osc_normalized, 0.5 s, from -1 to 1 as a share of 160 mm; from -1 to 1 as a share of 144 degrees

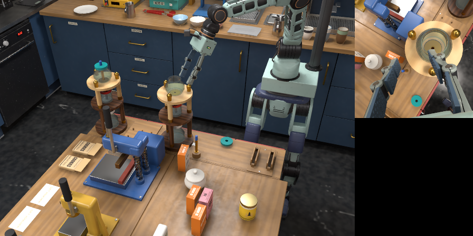R 510 -367 380, 35 -34 -87, -71 -71 -1, 59. Base. Camera 1776 88 1172, -74 -30 -60, -35 94 -3

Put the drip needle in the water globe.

[0.316, 0.380, -0.575, 0.024, 0.026, 0.000, 0.57, 0.000, 0.000, 0.000]
